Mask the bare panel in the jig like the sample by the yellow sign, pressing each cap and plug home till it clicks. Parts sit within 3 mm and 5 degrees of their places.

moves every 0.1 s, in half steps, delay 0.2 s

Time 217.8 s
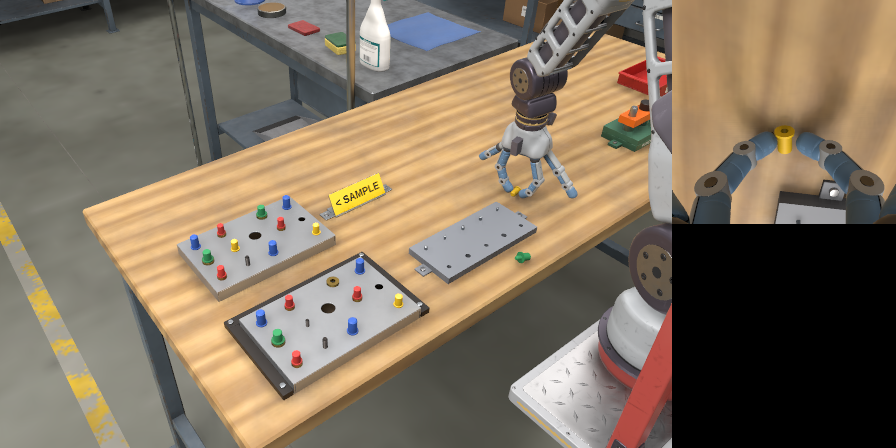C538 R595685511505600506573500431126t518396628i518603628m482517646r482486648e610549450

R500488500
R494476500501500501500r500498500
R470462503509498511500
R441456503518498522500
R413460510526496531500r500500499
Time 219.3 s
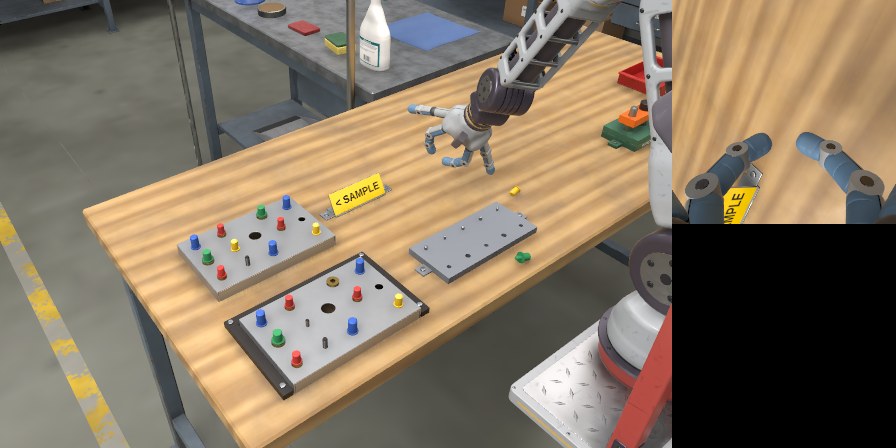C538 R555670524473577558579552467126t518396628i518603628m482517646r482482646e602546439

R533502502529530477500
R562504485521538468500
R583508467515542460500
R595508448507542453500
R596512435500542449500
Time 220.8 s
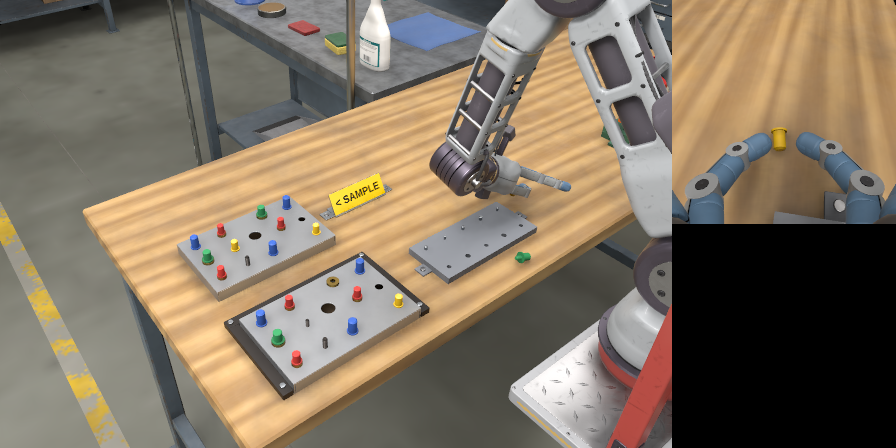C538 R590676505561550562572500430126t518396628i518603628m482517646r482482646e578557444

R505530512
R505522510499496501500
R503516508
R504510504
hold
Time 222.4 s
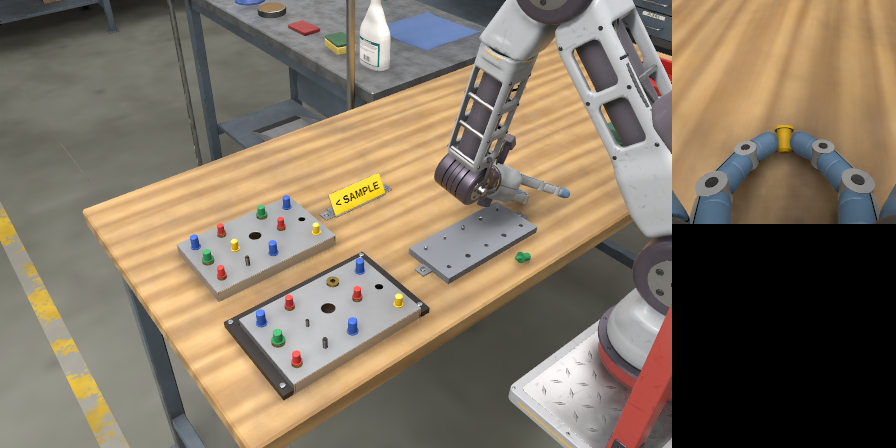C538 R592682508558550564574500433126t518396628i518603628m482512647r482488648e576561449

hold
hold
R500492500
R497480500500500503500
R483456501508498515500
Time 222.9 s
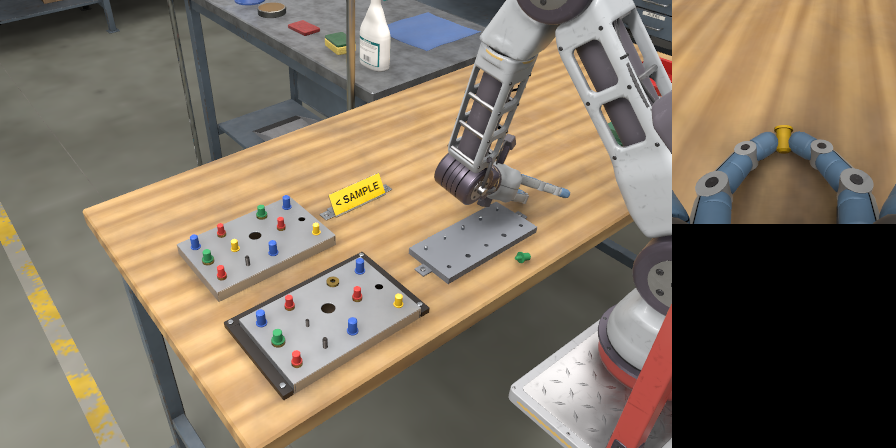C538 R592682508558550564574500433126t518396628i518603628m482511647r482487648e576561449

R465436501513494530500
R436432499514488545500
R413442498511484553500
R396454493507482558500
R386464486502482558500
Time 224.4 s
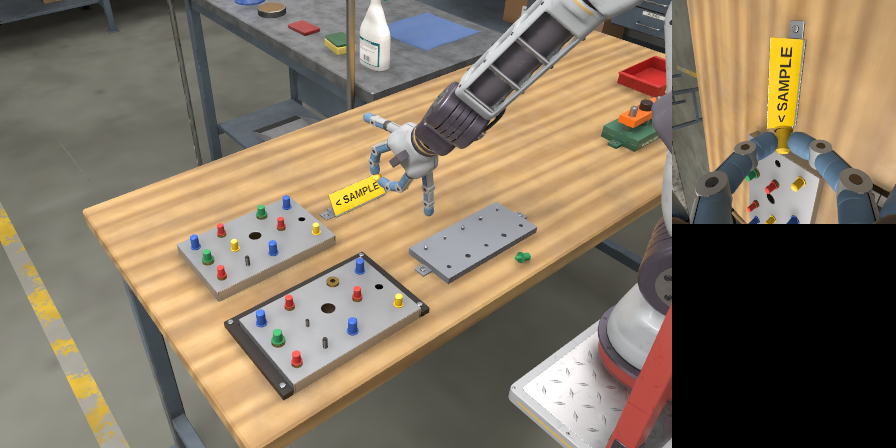C538 R521660484461576552552565445126t518396628i518603628m482510647r482487648e599542419

R419506395458478516500
R426510391457476512500
R434514387455476508500
R443516384453478504500
R457522378450478498500
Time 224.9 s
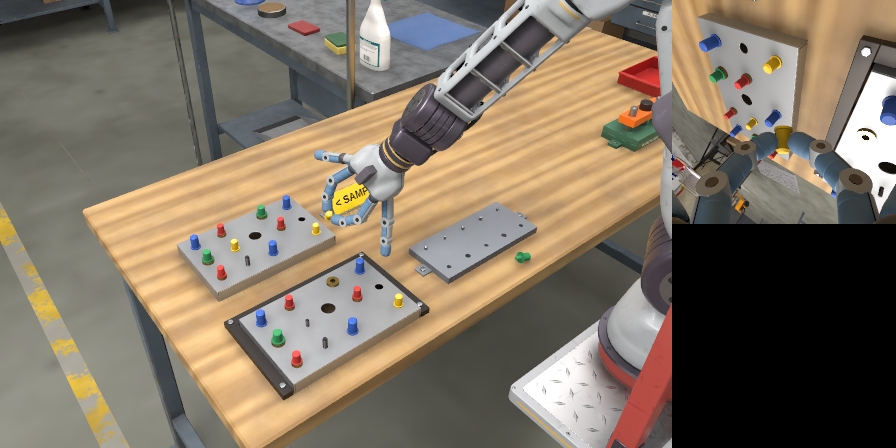C538 R500661456443581514556551434126t518396628i518603628m482510647r482487648e595542418

R469530376450478490500
R482538385452480484500
R493546403456484480500
R501550433469490480500
R502548462481494485500
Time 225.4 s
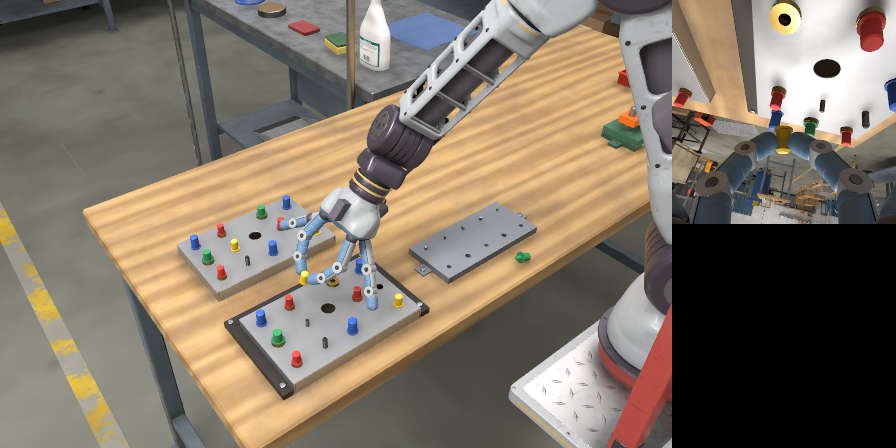C538 R492668424450581470570517431126t518396628i518603628m482510647r482487648e584547420

R502528483490496491500
R500512497496498496500
R500502500
hold
hold
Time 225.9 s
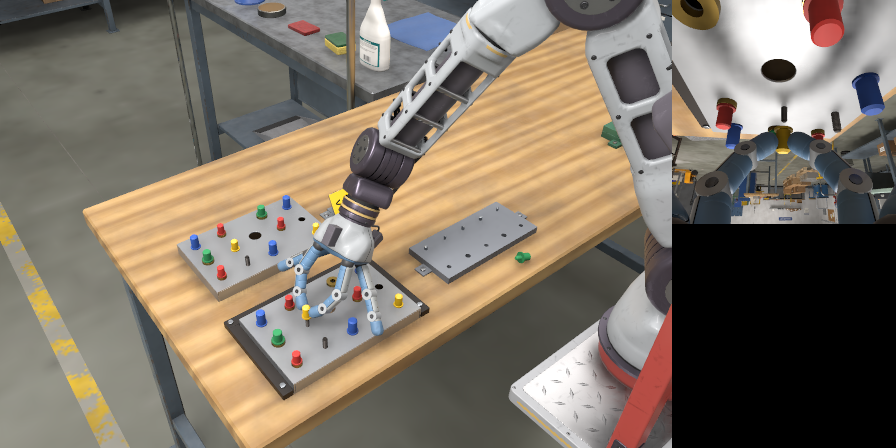C538 R492676416459581458574501432126t518396628i518603628m482510647r482487648e574552422

R501502499500500503500
R501506499502500504500
R501508499502502504500
R500508500
R500508500
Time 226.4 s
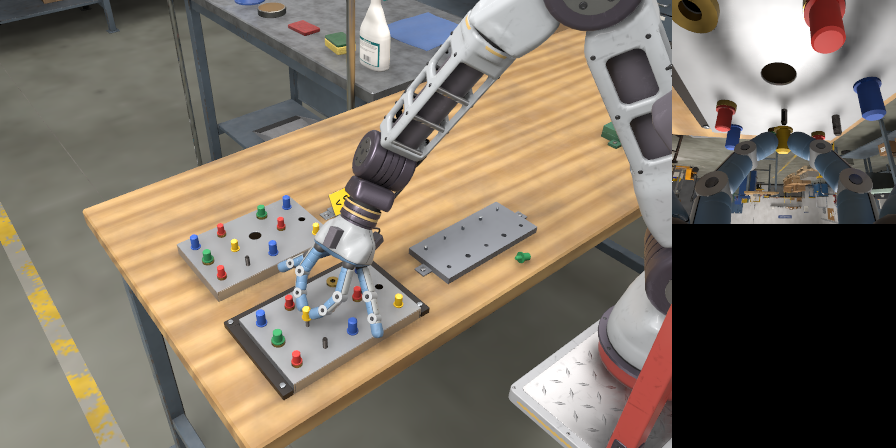C538 R493677416458580458574503432126t518396628i518603628m482510647r482487648e574552422

R500508500
R500504500
hold
hold
R500504500
R500508500
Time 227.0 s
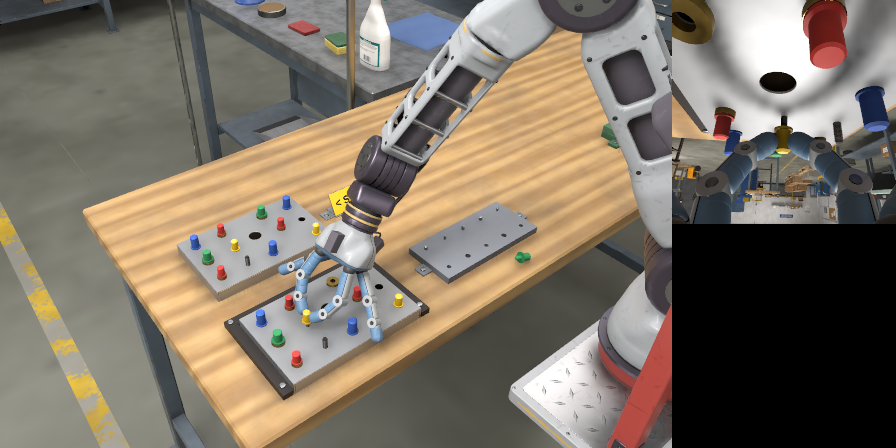C538 R493678416457580459573504432126t518396628i518603628m482510647r482487648e573553423

R500510500
R500510500
R500508500
R500506500
hold
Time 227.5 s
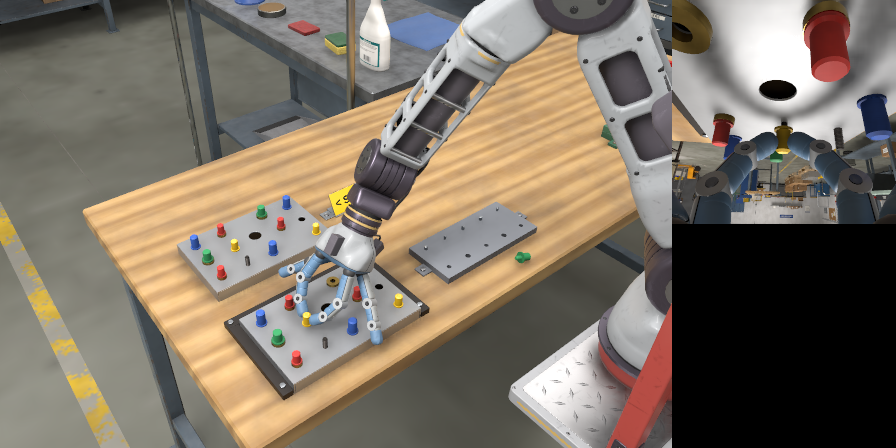C538 R493680416457580459573504432126t518396628i518603628m482510647r482487648e571553423

hold
hold
Rm500504500r500495500
Rr500496500
Rr500496500
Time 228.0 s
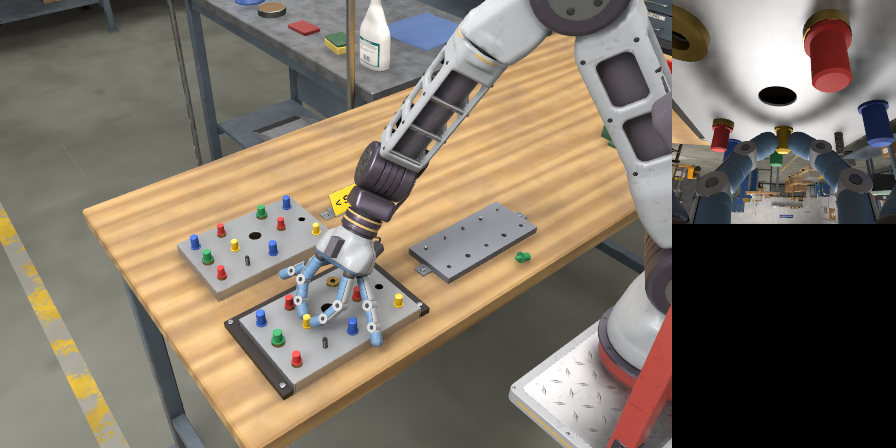C538 R493681416457580459573504432126t518396628i518603628m482510647r482487648e571554423

Rm500504500
Rm500505500r500499500
Rm500504500r500499499
hold
hold
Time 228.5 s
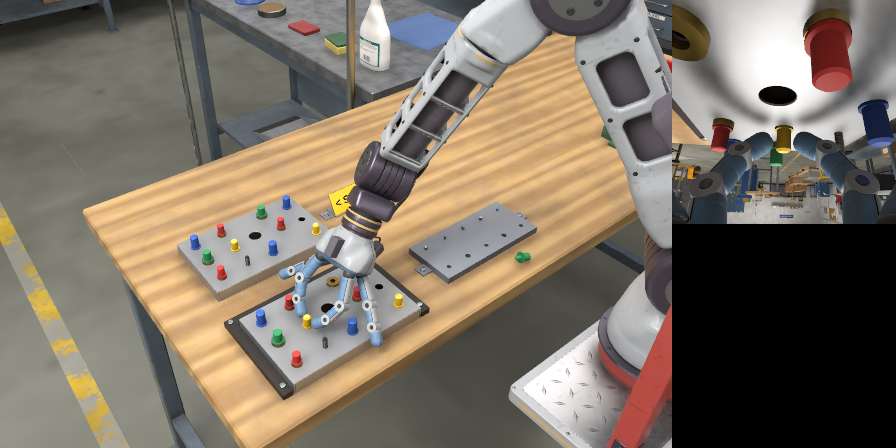C538 R493681416457580459573504432126t518396628i518603628m482516647r482483648e571554423

hold
R501486499t500504503
R503474497501498501500
R507474493503498503500
R511486488503500503500
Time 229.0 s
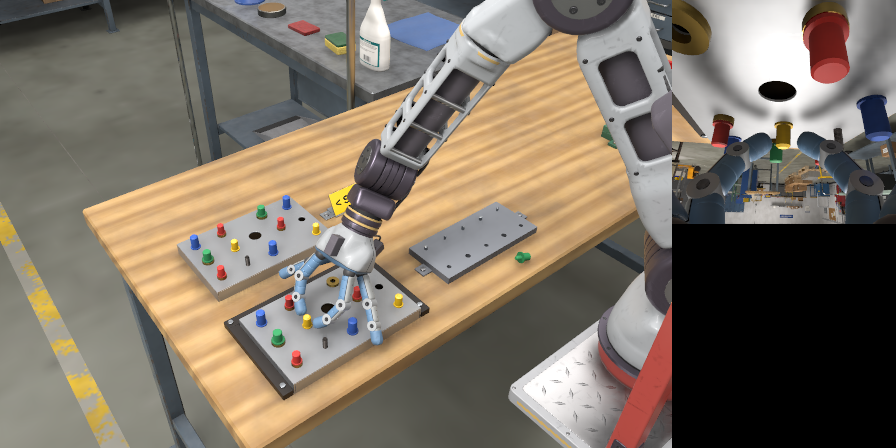C538 R493679416457580459573504432126t518398630i518603628m482518647r482482647e571553423

R513494485
R511500488501500501500
R507504493
R503508497
R500512500
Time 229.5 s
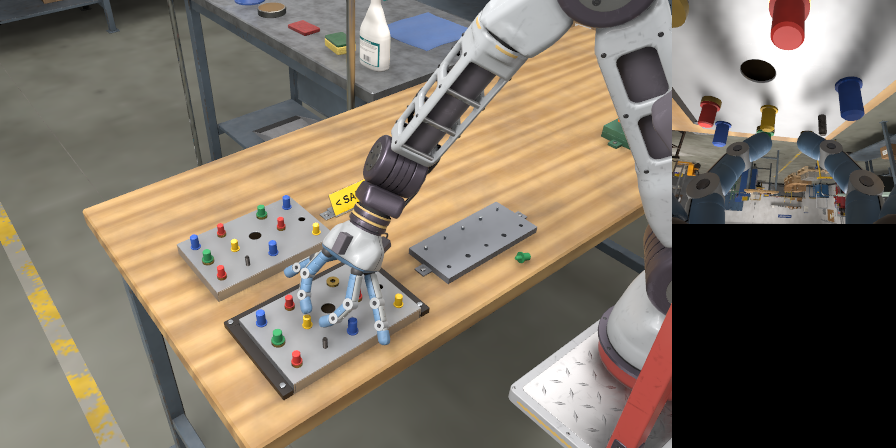C538 R495676413456580460573507432126t518400631i518603628m482518647r482482647e576550420

R500512500
R501516499
R501518496r500498502
R501522496r500496503
R501524496t500500499r500495504
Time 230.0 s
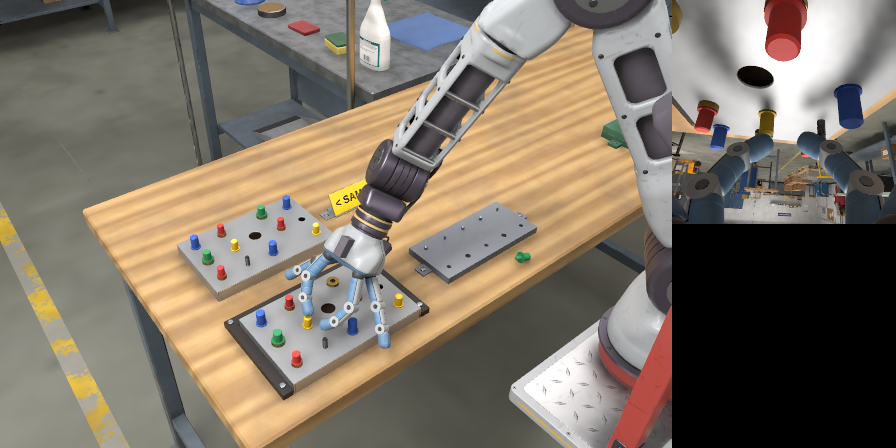C538 R495678413455580460573508432126t518400631i518603628m482518647r482483645e575551420

Rr500496504
Rt500501500r500498504
Rr500499504
Rr500499504
R504520496500500494500t500502502r500504501
R503506497500500497500t500502502r500503501
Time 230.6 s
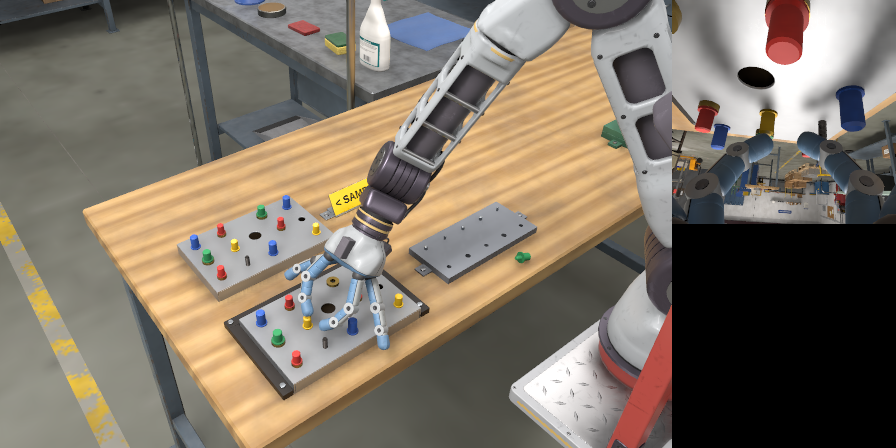C538 R495678413453579460573509432126t518401631i518603628m482518647r482483645e575551421

R501486501503498500500t500502502r500502501
R507460507509488508500r500501501
R515440513517478518500r500498501
R525444523524466521500r500497500
R531454528530456524500
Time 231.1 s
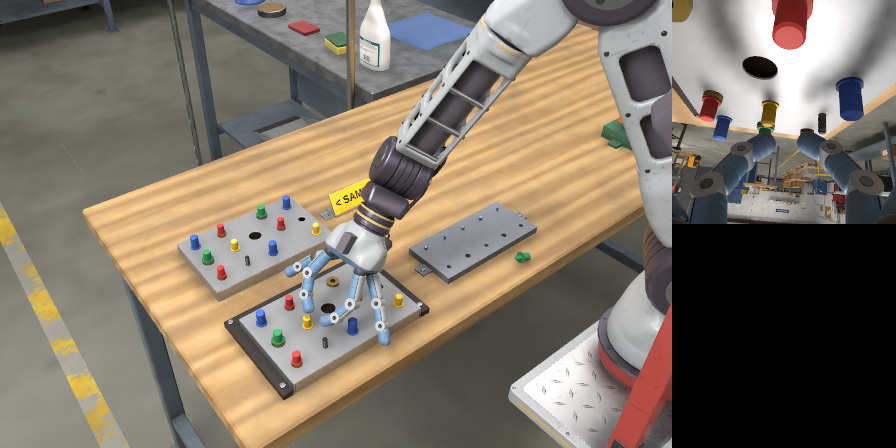C538 R496674414452578460575513435126t518403633i518603628m482518647r482485647e578549420

R534464531532450524500
R537472531532450524500
R536478529534448522500
R536480529534448522500
R537482528532448521500
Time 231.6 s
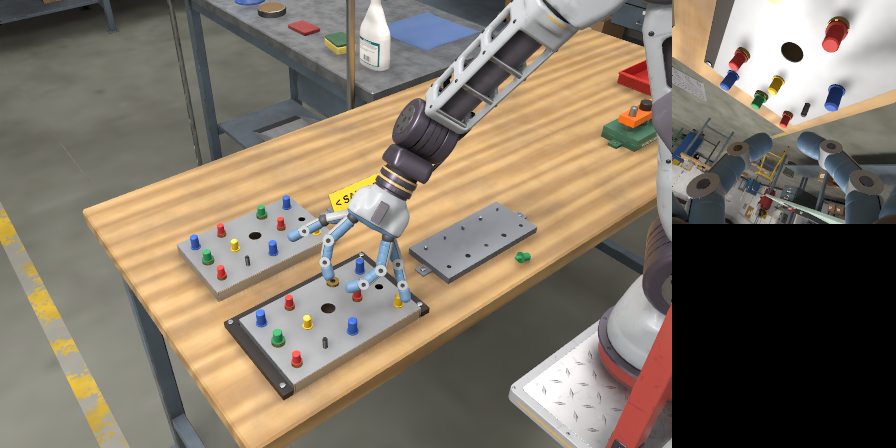C538 R504663421450578462587543474126t518404633i518603628m482518647r482482647e592543418

R538484526532446521500
R535488524534446519500
R535488524532446518500
R538490521531446517500
R539492522531444517500
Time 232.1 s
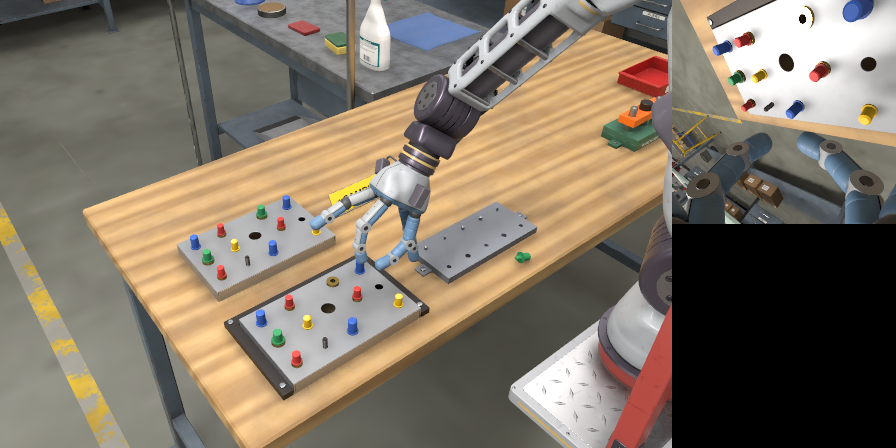C538 R513658428453580462575559530126t518404633i518603628m482518647r482482647e600541418

R541494520531444517500
R539494519529444515500
R541494518529442515500
R541498518528442514500
R543500517526442513500
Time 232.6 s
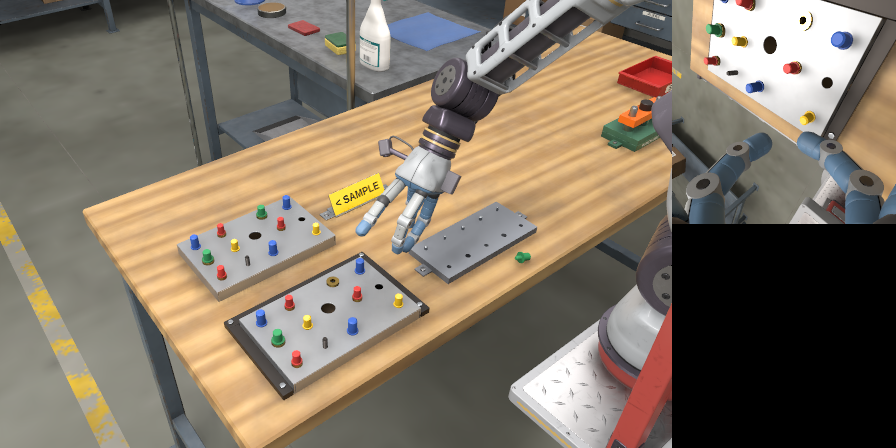C538 R524656433459583462538553576126t518404633i518603628m482518647r482482647e606540416

R543500517525440514500
R545502519523438513500
R546504517522438512500
R549506517520438510500
R551506518519438509500
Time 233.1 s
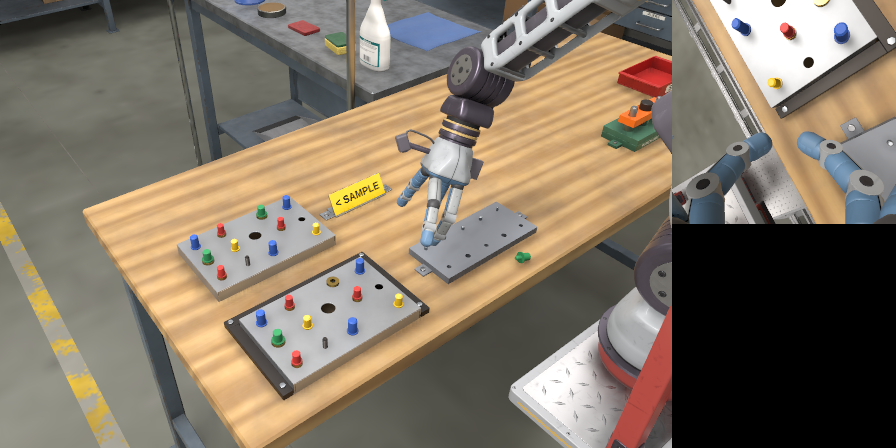C538 R536656438468587463485534593126t518404633i518603628m482518647r482482647e610539415

R551508518516438509500
R553510518515436508500
R555512520512436508500
R556514521509436508500
R556516521505434507500
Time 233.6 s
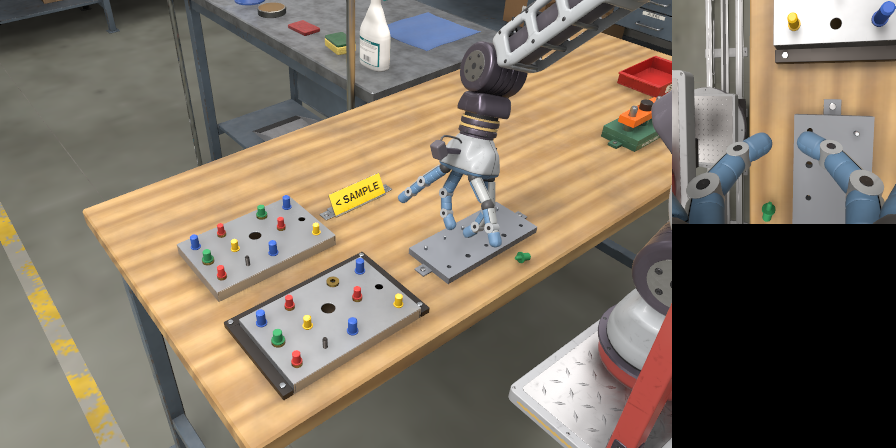C538 R550658443481591463434516573126t518404633i518603628m482518647r482482647e611539416

R558516522503434505500
R558518525500434506500
R560520526497434506500
R560526526492436506500
R560530526488438505500
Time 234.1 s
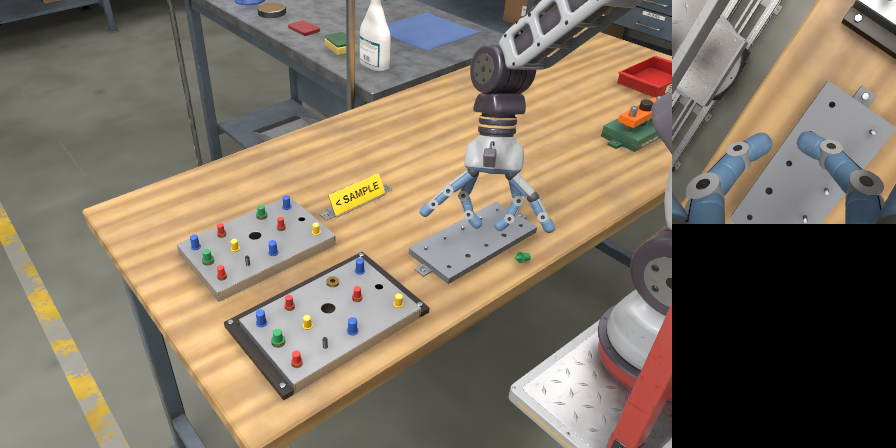C538 R565662449498592460403508523126t518404633i518603628m482518647r482482647e610540420

R554536524483442504500
R548538519479450503500
R536538511480464501500
R522538506483478498500
R510524501490488496500
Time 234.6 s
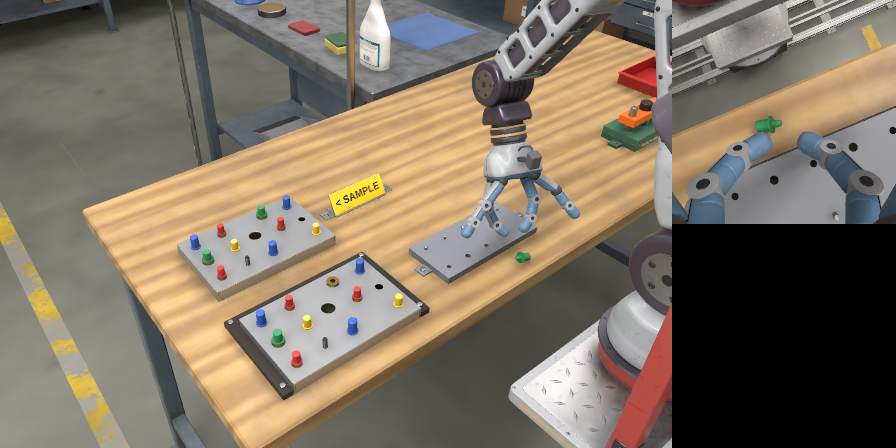C538 R580670455516586452405501470126t518404633i518603628m482518647r482482647e604544434

R504510501497496497500
hold
hold
Rm500505500r500495500
hold
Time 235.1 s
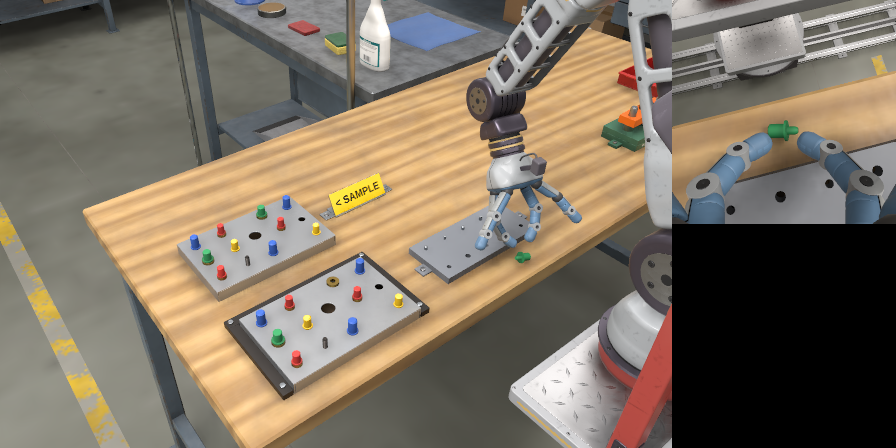C538 R584675456523582447408500460126t518404633i518603628m482518647r482482647e599548442

Rm500505500r500495500
Rm500505500r500495500
hold
hold
hold
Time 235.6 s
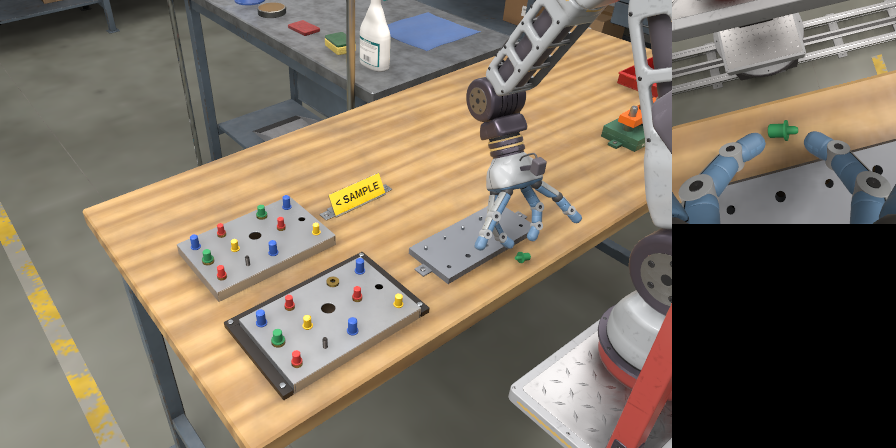C538 R584675456523582447408500460126t518404633i518603628m482525647r482476647e600548442

Rt500499500
hold
Rt500499499
Rt500497498
hold
R500502500t500498498
R503514494t500497497
R507528490
R508532488t500499500
R505528491500502500500t500500501
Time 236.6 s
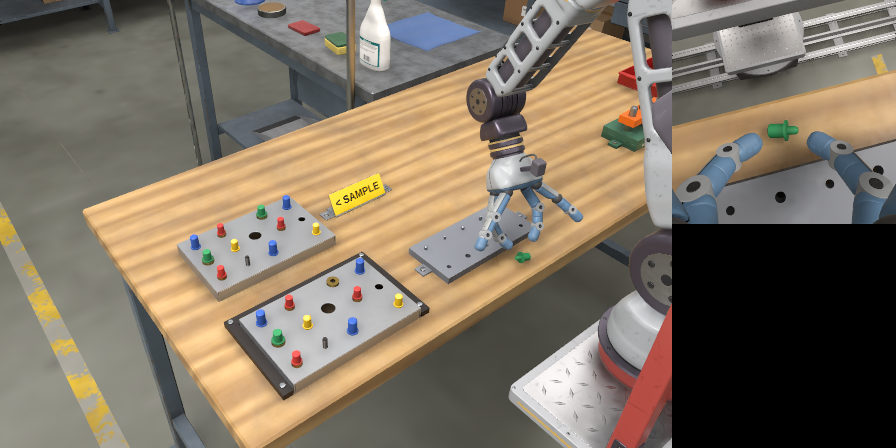C538 R584676455523582447408500460126t518399630i518603628m482526647r482474647e599548442

R503520494t500500499
R501512496t500498499
R501506499t500500499
Rt500502501
Rt500501501
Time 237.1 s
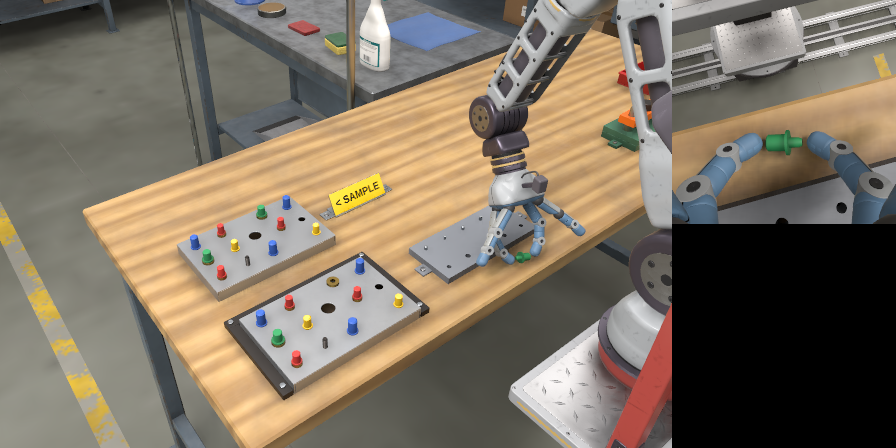C538 R585682453522582447408500461126t518397628i518603628m482526647r482474647e597550446

Rt500502502
Rm500494500r500505501
Rt500500501m500496501r500504501
Rt500500501m500496501r500504501
Rt500498498m500495500r500506500
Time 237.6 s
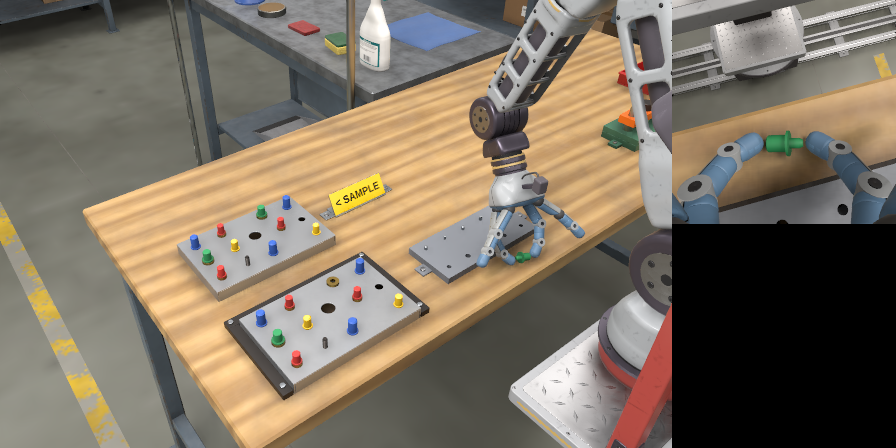C538 R585683453522582447408500461126t518400630i518603628m482524647r482476647e597550446

Rt500497498m500494500r500506500
Rr500507500
Rm500493499r500507499
hold
hold
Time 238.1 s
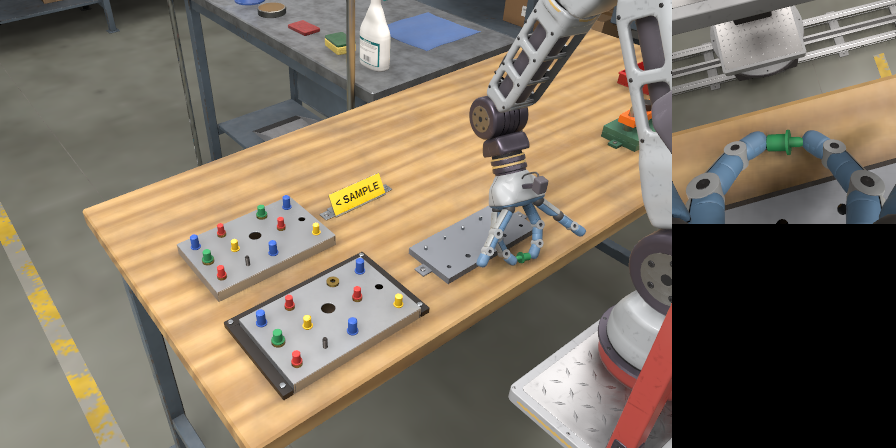C538 R585682453522582447408500461126t518396628i518603628m482522649r482479649e597550446

hold
R500492500
R496482502
R480472514503500503500
R456468531504498504500
R433474545
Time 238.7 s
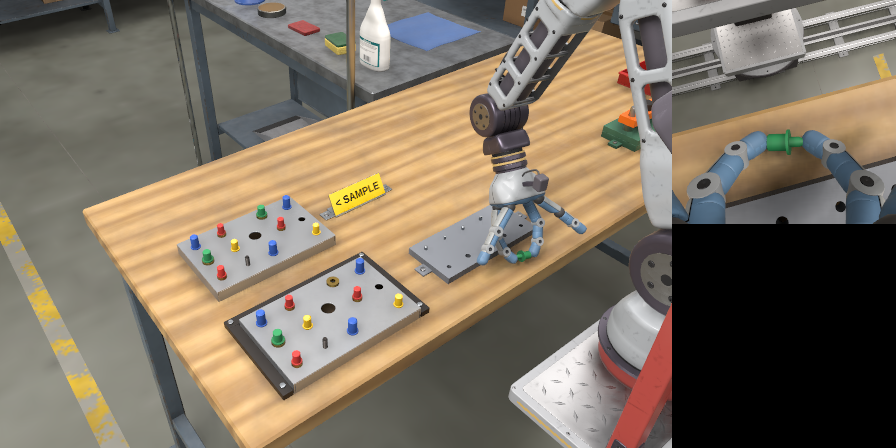C538 R585681453522582447408500461126t518396628i518603628m482522649r482479649e598549445

R419488554499500499500
R432502546497502497500
R455510532497502497500
R481508515
R493504505
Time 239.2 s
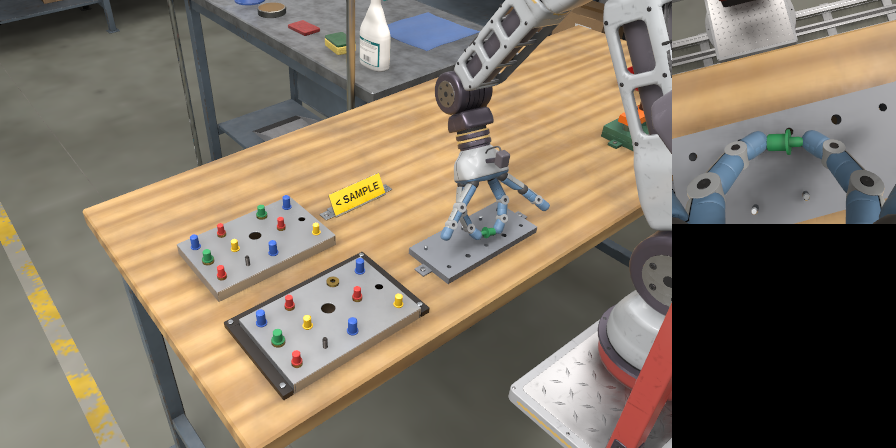C538 R569676464522583448408500460126t518396628i518603628m482522649r482479649e592553447

hold
hold
hold
R500504500
R500506500
R500508500
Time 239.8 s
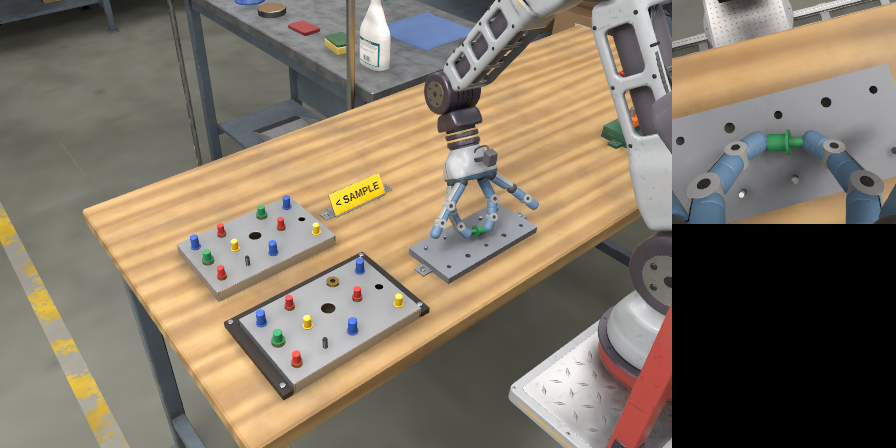C538 R566677466522582447408500461126t518396628i518603628m482522649r482479649e589554450

R500506500
R500506500
R500504500
R500504500
R500504500
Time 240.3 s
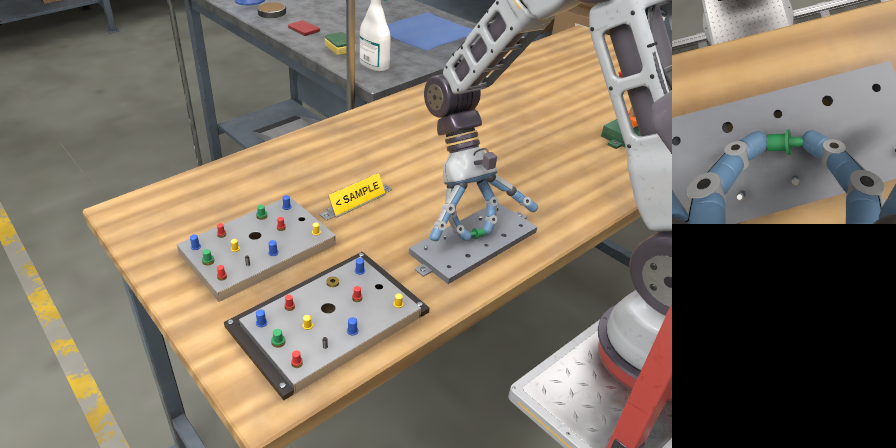C538 R566679466522582448408500461126t518396628i518603628m482522649r482479649e589555450

R500500500
hold
hold
hold
hold
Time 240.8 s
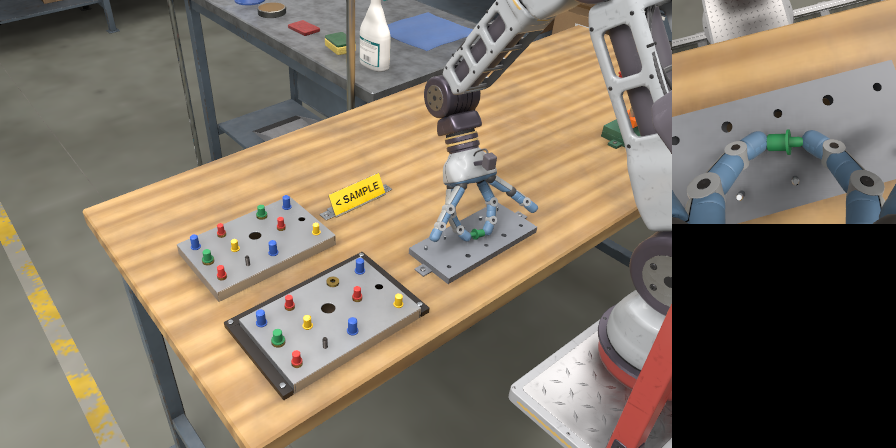C538 R566679466522582448408500461126t518396628i518603628m482522649r482479649e589555450

hold
Rm500502500r500496500
Rm500504500r500494500
Rm500505500
Rm500503500
Rm500501499r500500499
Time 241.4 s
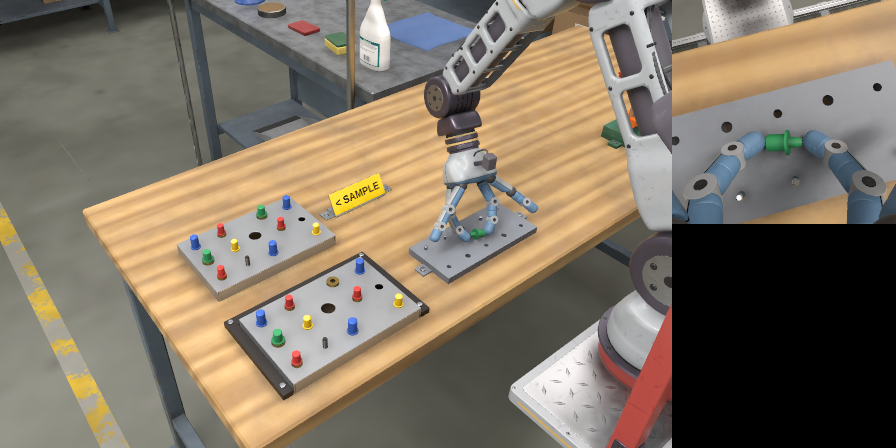C538 R566679466522582448408500461126t518396628i518603628m482524649r482475649e589555451

Rm500501499r500500499
Rt500501501m500501499r500499499
Rm500500499r500500499
Rm500500499r500500499
hold
Rr500500499
hold
R500498500
R500488500t500501500
R500478500499502501500
R501474501497514506500t500501500
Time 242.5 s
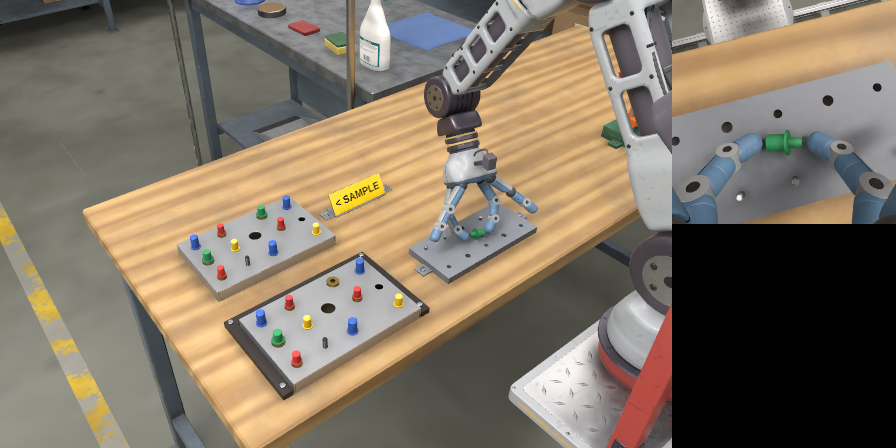C538 R566679466522582447408500461126t518397629i518603628m482526647r482474647e589555450

R506474503495530509500t500501501
R509478505489542512500t500501501
R509486505485548514500
R509492505482552514500t500499500
R509496505481554512500t500499500
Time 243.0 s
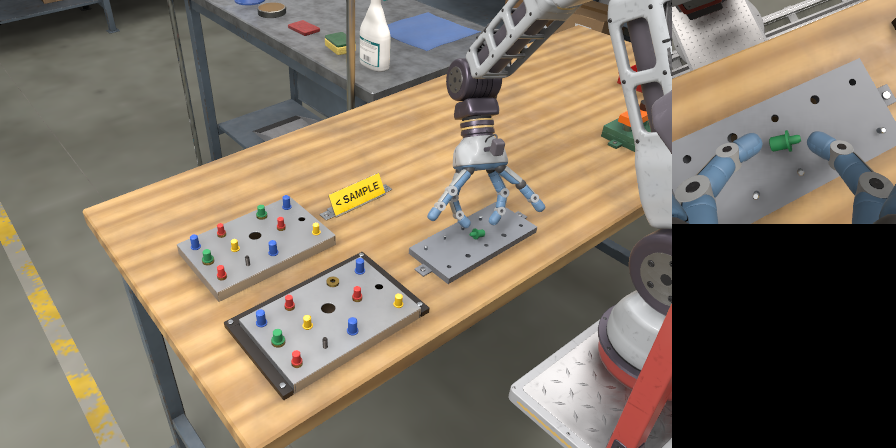C538 R567672467504580440402492483126t518399630i518603628m482526647r482474647e596552449

R510498507481554512500t500499499
R509498505479554511500t500499499
R509498505478552513500t500500499
R509502505477552511500t500501500
R512502505477552511500
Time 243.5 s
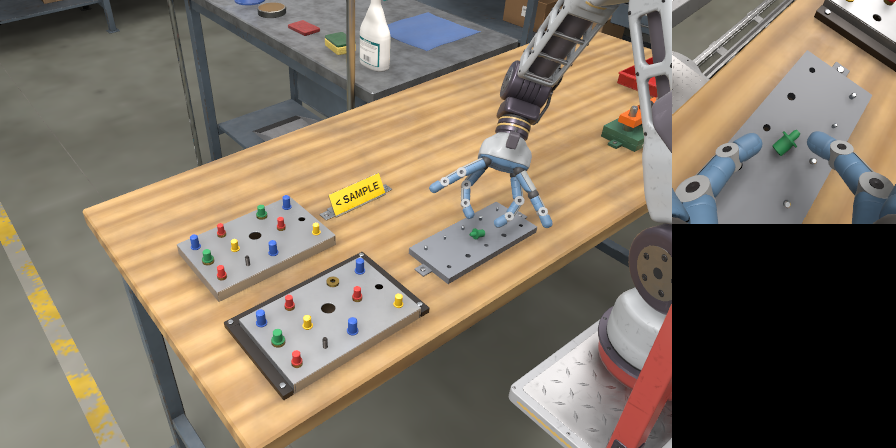C538 R568671468464567435407483533126t518397629i518603628m482526647r482474647e606553455

R509504505475552510500t500501501
R509504505475552510500
R507506504474550509500
R509506502475546510500
R506508503476540508500t500499499
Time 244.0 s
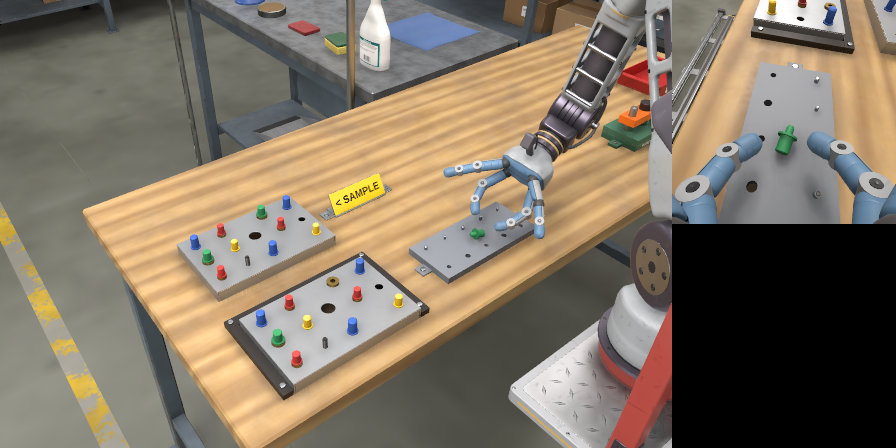C538 R569671469430548448435487575126t518399630i518603628m482526647r482474647e617555462

R504508501482532505500
R501508501486522504500
R500506500493510502500
R499504501497504500500
Rt500501501
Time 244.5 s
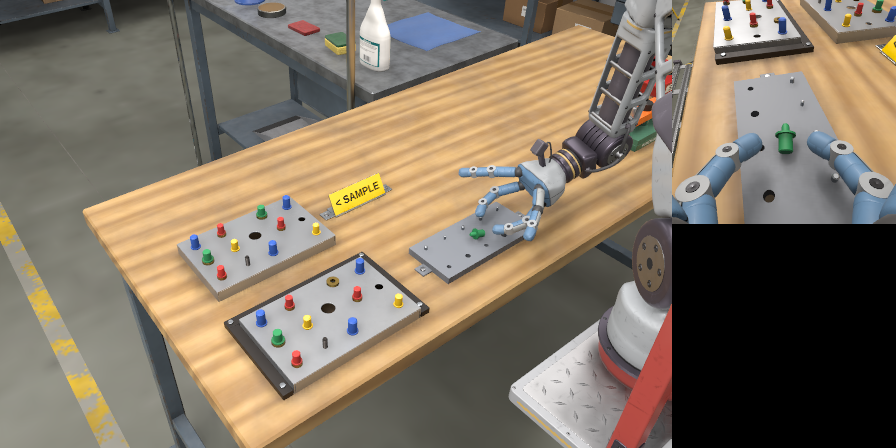C538 R570673470414536463461499592126t518398629i518603628m482526647r482474647e624559467

hold
Rm500492499r500508500
hold
Rt500499500m500493500
Rt500499499
Rt500499499
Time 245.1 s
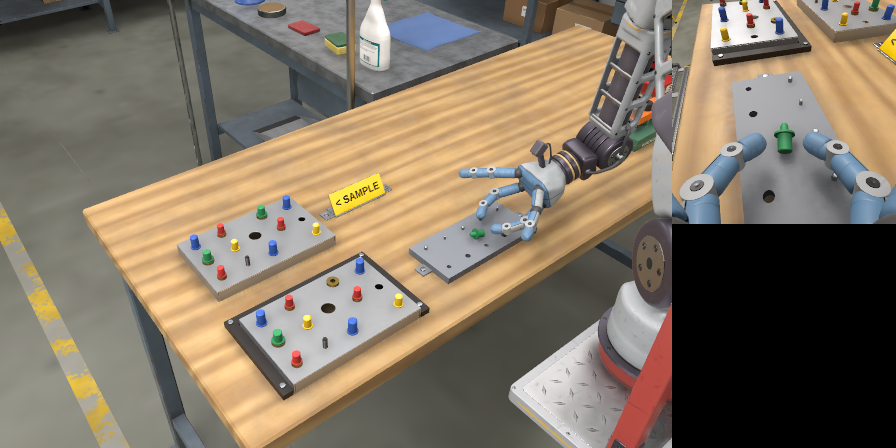C538 R570673470414536464461500592126t518399630i518603628m482521647r482479647e624559468

hold
hold
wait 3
R493512496
R487522494500498500500
R484524494
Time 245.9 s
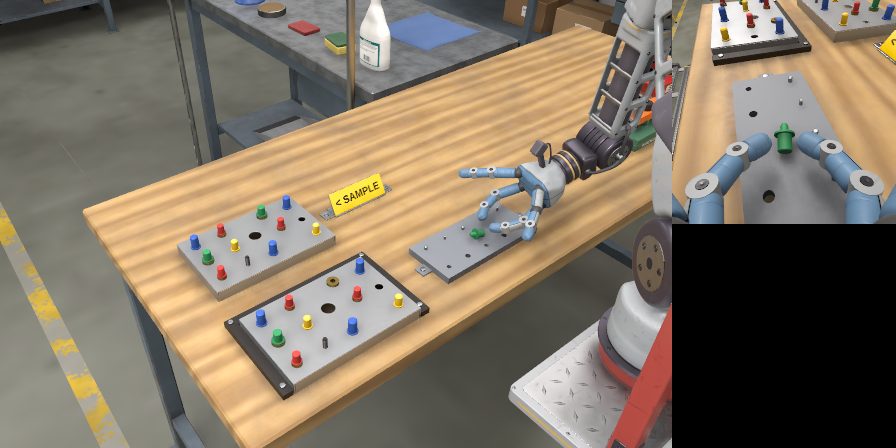C538 R570673470414536464461500592126t518398629i518603628m482518647r482482647e624559468

R487520494
R490516496
R494510497
hold
hold
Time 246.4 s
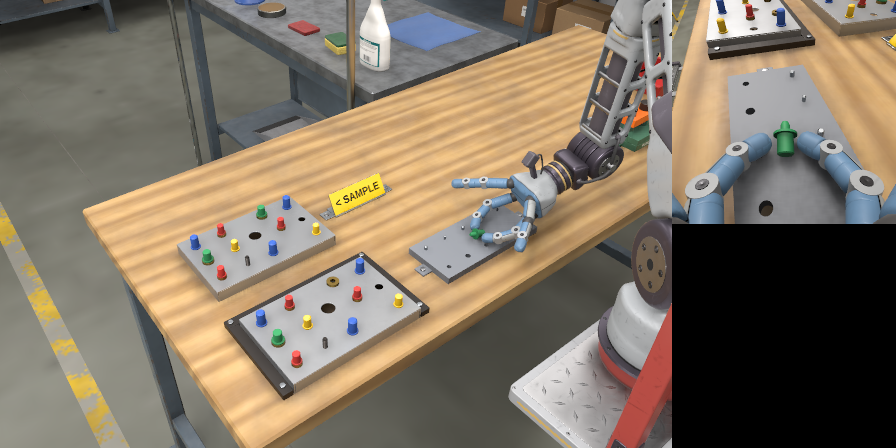C538 R566678469414536463460500592126t518398629i518603628m482518647r482482647e621563473

hold
Rm500492500r500507500
hold
Rm500492499r500507500
Rm500490498r500508499
Rm500490497r500509498
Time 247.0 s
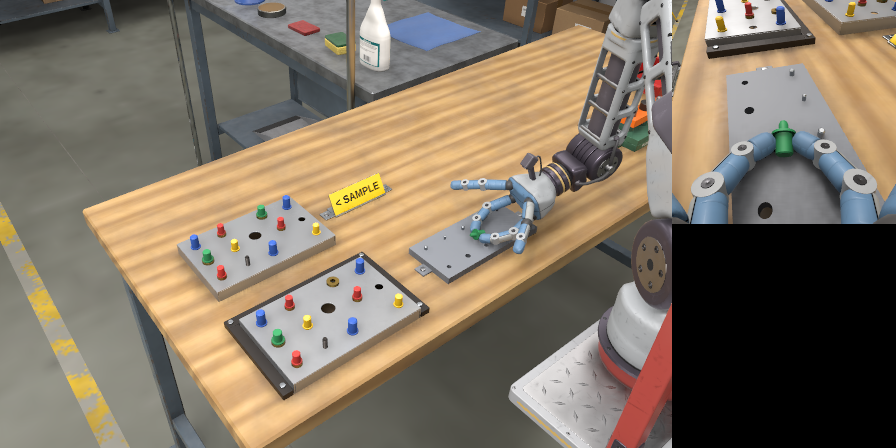C538 R566679469414536463460500592126t518398629i518603628m482513648r482486647e621564473

hold
Rt500499499r500510497
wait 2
R500492500
R499480499503498500500
R493464496514488496500
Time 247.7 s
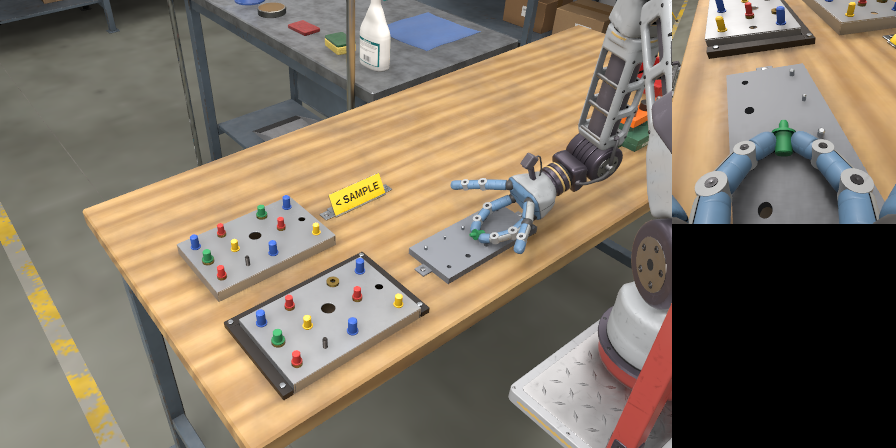C538 R566679469414536463460500592126t518397628i518603628m482512648r482486648e621564473

R488452492526476491500
R482452490535464488500
R479460487537458485500
R477470487540454482500
R476474484539450481500
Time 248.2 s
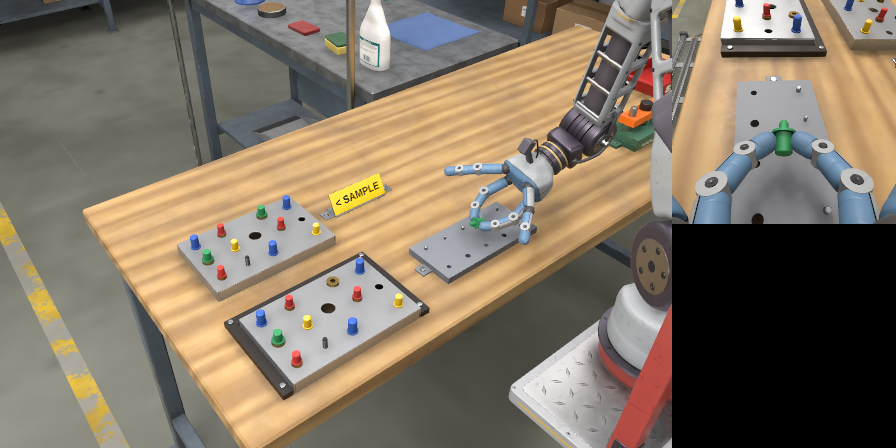C538 R564670467423547457446488583126t518397628i518603628m482512648r482486648e617553458

R475478486539450481500
R476480484540450479500
R475484483541450481500
R475486483540450482500
R476488481540452485500
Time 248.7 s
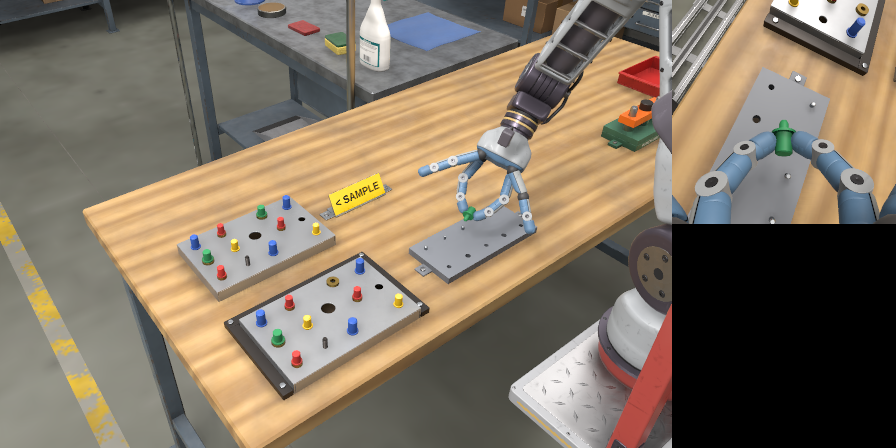C538 R559664463454575452414476545126t518397628i518603628m482512648r482486648e610544438

R476488481540450485500
R476490481540450485500
R476492481542450486500
R478494480542450489500
R476496481541450491500
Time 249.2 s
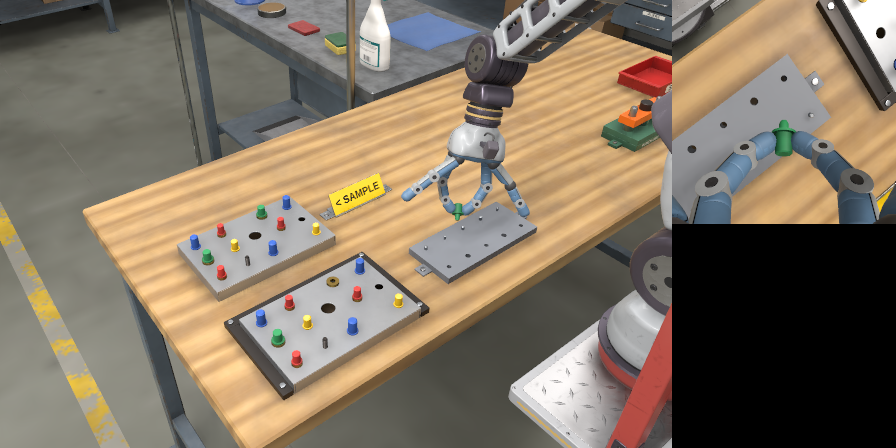C538 R554661459486594470402483493126t518397628i518603628m482512648r482486648e608540423

R478496483541448494500
R478496483539448495500
R478498483540446498500
R476500484538446499500
R476498484537446501500
